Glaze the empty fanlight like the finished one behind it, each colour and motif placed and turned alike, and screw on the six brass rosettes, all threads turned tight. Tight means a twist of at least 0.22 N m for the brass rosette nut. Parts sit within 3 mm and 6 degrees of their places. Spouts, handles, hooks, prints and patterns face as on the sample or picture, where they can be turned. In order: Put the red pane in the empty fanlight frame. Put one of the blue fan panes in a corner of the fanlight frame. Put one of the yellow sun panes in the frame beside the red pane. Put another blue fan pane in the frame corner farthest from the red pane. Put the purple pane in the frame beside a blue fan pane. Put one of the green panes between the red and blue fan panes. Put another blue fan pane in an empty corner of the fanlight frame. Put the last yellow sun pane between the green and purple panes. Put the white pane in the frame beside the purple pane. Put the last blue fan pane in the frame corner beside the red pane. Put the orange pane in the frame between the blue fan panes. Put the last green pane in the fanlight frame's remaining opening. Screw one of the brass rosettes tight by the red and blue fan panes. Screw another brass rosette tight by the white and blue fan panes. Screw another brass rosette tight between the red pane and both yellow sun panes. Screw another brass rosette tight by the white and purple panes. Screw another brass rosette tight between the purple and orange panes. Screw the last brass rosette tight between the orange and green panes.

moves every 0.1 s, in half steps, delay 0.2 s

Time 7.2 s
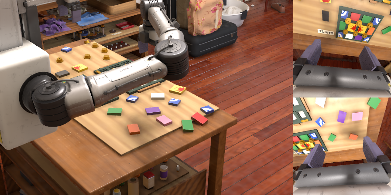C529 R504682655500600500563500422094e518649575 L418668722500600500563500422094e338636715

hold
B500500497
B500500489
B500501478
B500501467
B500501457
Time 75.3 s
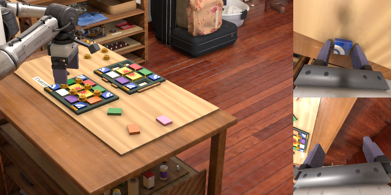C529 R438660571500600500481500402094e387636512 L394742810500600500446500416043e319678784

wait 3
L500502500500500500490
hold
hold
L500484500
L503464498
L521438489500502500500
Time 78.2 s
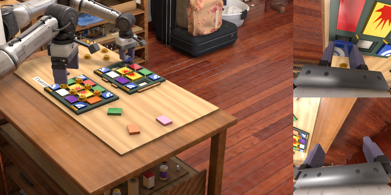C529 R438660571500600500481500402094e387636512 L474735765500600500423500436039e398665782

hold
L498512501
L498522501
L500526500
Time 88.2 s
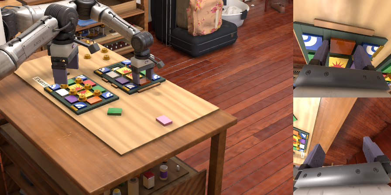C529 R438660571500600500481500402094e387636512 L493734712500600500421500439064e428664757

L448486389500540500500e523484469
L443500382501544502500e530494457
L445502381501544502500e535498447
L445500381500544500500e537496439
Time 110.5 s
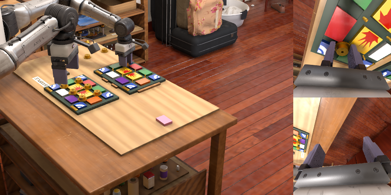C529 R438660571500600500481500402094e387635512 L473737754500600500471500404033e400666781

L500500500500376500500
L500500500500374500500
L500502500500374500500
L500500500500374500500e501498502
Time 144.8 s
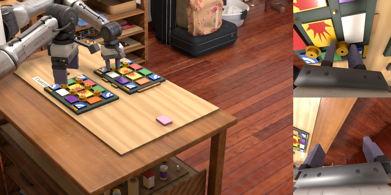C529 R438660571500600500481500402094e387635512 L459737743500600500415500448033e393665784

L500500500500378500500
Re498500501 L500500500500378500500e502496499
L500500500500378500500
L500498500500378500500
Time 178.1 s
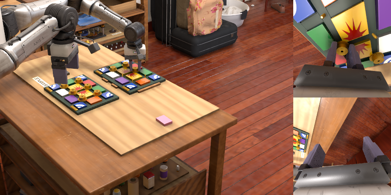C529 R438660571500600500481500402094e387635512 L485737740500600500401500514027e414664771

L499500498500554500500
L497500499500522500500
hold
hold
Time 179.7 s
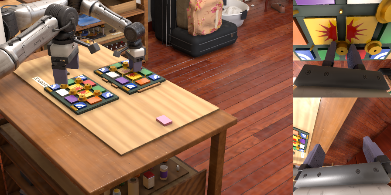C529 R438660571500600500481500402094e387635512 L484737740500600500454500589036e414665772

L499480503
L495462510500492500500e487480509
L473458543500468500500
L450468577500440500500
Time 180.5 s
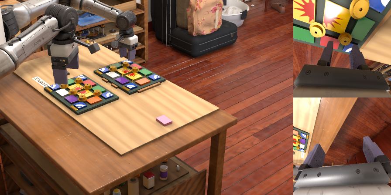C529 R438660571500600500481500402094e387635512 L471729760500600500416500554043e395664783

L428500610500414500500
L426500611500414500500
L428500613501414502500
L428500613501414502500e427520511
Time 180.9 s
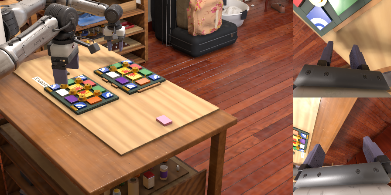C529 R438660571500600500481500402094e387635512 L456729783501600500400501495043e376667790

L429500612500414500500
L428502610500416500500
L430502609500418500500
L434504601500424500500
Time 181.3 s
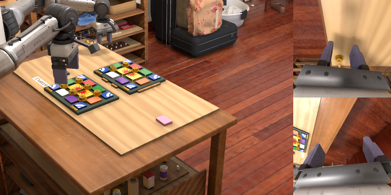C529 R438660571500600500481500402094e387635512 L439729809500600500427500432043e361671792

L452514574500444500500
L472522542501466502500e493510500
L489518516
L499508503502496499500
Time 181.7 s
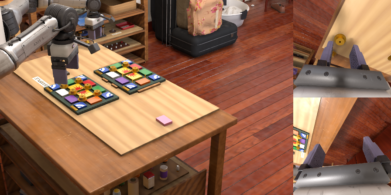C529 R438660571500600500481500402094e387635512 L430732823500600500456499410043e355672792

L501502502
hold
L500502500
L502516499
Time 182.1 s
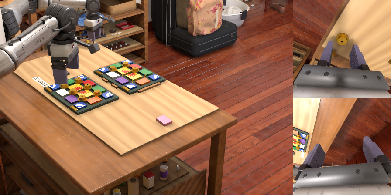C529 R438660571500600500481500402094e387635512 L430733823500600500456500410043e355673792

L502532499
L502538499
L500536500500500500475
L500528500
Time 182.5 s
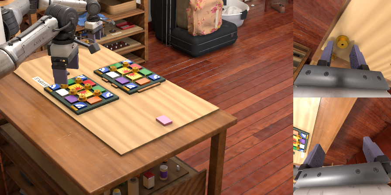C529 R438660571500600500481500402094e387635512 L430738823500600500456500410043e357673792

L500520500
hold
hold
L500500500
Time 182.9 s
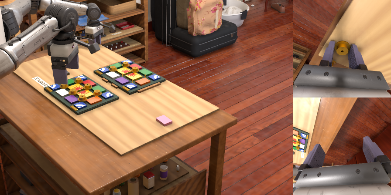C529 R438660571500600500481500402094e387635512 L430742823500600500456500410027e358672792

hold
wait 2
L500484500
L502464496
L510440482500488500500
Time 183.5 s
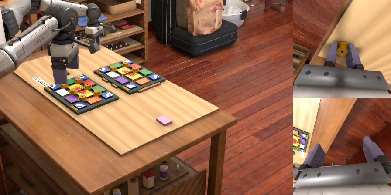C529 R438660571500600500481500402094e387635512 L430741823500600500456500410026e358672792

L519428459498472501500
L532448425498450501500e500500500
L543480396500432500500e512502500
L549498380500422500500e528498499
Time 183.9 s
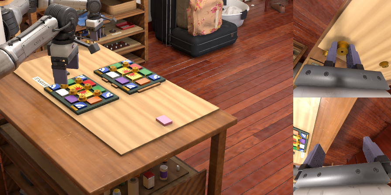C529 R438660572500600500481500402094e387635512 L435729812500600500481500402026e356672792

L550500378500420500500e539490498
L551500379498418501500e550488496
L551502379498418501500
L553500378499418498500
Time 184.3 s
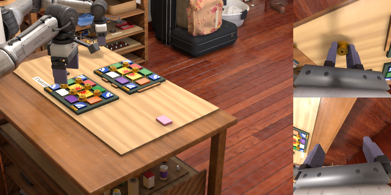C529 R438660571500600500481500402094e387635512 L445729787499600500538501407026e363671792

L550500378499420498500
L550500378499418498500
L549500380498418501500
L551500379498418501500
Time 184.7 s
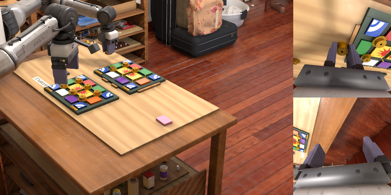C529 R438660571500600500481500402094e387635512 L455729765500600501578500437026e378667789

L550500382500420500500e593480459
L549500383499422498500e592476455
L545500393499426498500
L533508422500444500500
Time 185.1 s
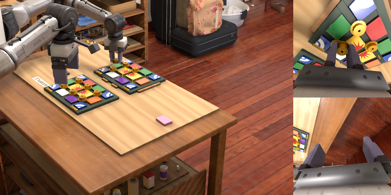C529 R438660571500600500481500402094e387635512 L465729740500600500599500490026e398663782

L519518452500466500500
L506516480500484500500
hold
hold
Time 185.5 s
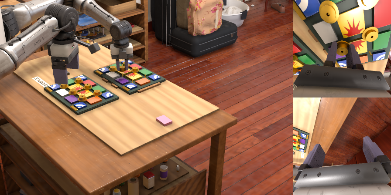C529 R438660571500600500481500402094e387635512 L470732728500600500598500518026e408662776

L501498502
hold
hold
L500510500
L501520502
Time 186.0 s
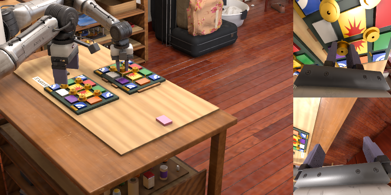C529 R438660571500600500481500402094e387635512 L470732728500600500598500518026e408662776

L500522500
L500516500
L500514500
L501512502499508498500
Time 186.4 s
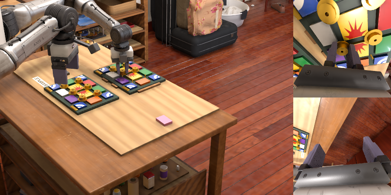C529 R438660571500600500481500402094e387635512 L470735728500600500598500518026e409663775

L500506500499544498500
L500502500500584500500
L500502500500610500500e500500500
L500502500500620500500
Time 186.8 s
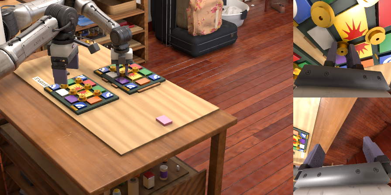C529 R438660571500600500481500402094e387635512 L470737728500600500599500489026e409664775

L500502500500624500500e500498500
L500502500500624500500
L500502500500622500500e501494497
L499502503500622500500
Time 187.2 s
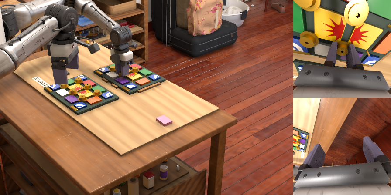C529 R438660571500600500481500402094e387635512 L470737728500600500555500417026e409663775

L499502503500622500500
L501502502500622500500
L501502502500622500500e500496500
L501502502500622500500
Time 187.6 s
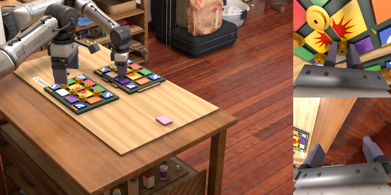C529 R438660571500600500481500402094e387635512 L470737728500600500471500404026e409663775

L501502502500622500500
L501502502500622500500e498502501
L501502502500622500500
L501502502500624500500e500498500
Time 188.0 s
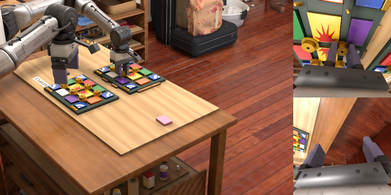C529 R438660571500600500481500402094e387635512 L470737728500600500408500461026e409663775

Re503506501 L501502502500624500500
L501500502500622500500e500498500
L501500502500622500500
Re500500500 L501500502500622500500e502494499
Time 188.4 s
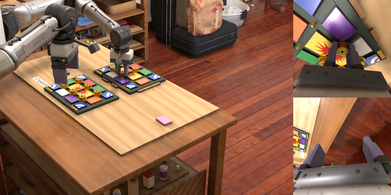C529 R438660571500600500481500402094e387636512 L470737728500600500411500546026e409663775

L501500502500622500500
L501500502500620500500
L501500502500610500500
L501502502500594500510e500498500
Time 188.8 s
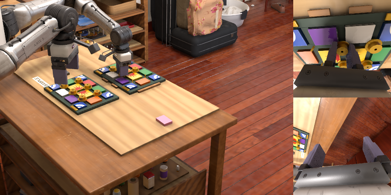C529 R438660571500600500481500402094e387636512 L470737728500600500489500599026e409663775

L501500502500556500508
L501500502500522500500
hold
hold
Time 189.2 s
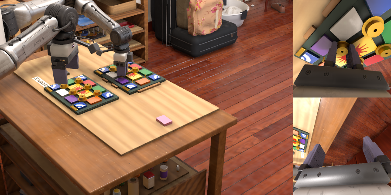C529 R438660571500600500481500402094e387635511 L470737728500600500523500597026e409663775

hold
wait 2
L500500500500454500500
L500500500500408500500
L500502500500384500500e499496498
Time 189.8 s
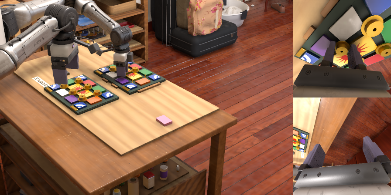C529 R438660571500600500481500402094e387635511 L471737729500600500520500598034e409663775

L500500500500380500500
L500498500500376500500
L498500501500374500500
L499502498500374500500e500500500
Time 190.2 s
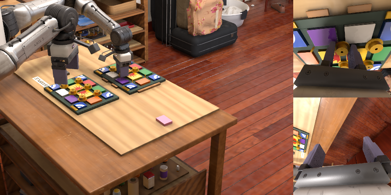C529 R438660571500600500481500402094e387636512 L471737729500600500441500581034e409663775

L499500498500376500500
L500500500500376500500e504494495
L500502500500374500500
L500498500500374500500
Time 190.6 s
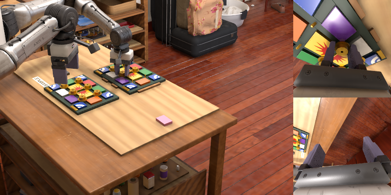C529 R438660571500600500481500402094e387636512 L470737729500600500400500505034e409663775

L500498500500376500500
L500500500501376502500e502498499
L500500500500374500500
L500500500500374500500
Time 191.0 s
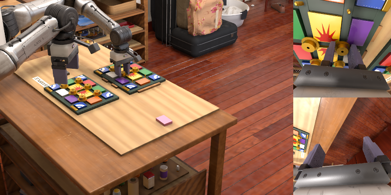C529 R438660571500600500481500402094e387636512 L470737729500600500434500425034e409663775

L500502500500376500500e498502501
L500500500500376500500
L502500499500374500500e500498500
L500500500500374500500
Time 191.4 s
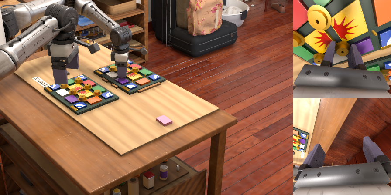C529 R438660571500600500481500402094e387636512 L470737729500600500518500402034e409663775

L500500500500376500500e500498500
L500500500500376500500
L500500500500376500500
Re498500501 L500500500500388500500e500498500
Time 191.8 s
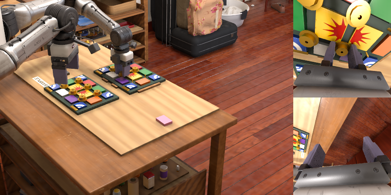C529 R438660571500600500481500402094e387635511 L470737728500600500593500463034e409663775

L498500501500406500482
L500500500500442500500
hold
hold
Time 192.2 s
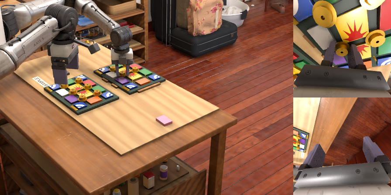C529 R438660571500600500481500402094e387635512 L470737729500600500597500525034e409663775

hold
hold
hold
hold
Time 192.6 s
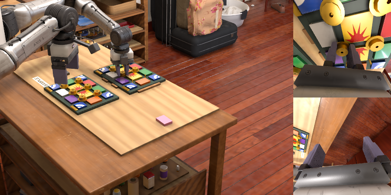C529 R438660571500600500481500402094e387635512 L470737729499600500596501529026e409663775

L500500500500544500500
L500500500500590500500
L500500500499616498500e501494497
L500500500499622498500
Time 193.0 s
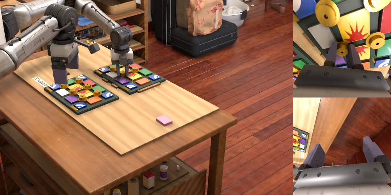C529 R438660571500600500481500402094e387635512 L470737729500600500600500499026e409664775

L500498500500624500500
L500498500500624500500
L500498500500626500500e498500501
L500498500500626500500
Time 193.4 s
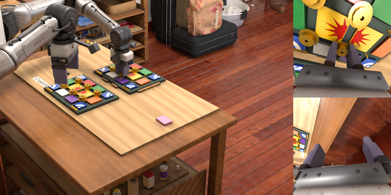C529 R438660571500600500481500402094e387635512 L470737728500600500554500416026e409664775

L500498500500626500500e498496501
L498498501500626500500
Re500502500 L498498501500626500500e500494500
L498498501500624500500
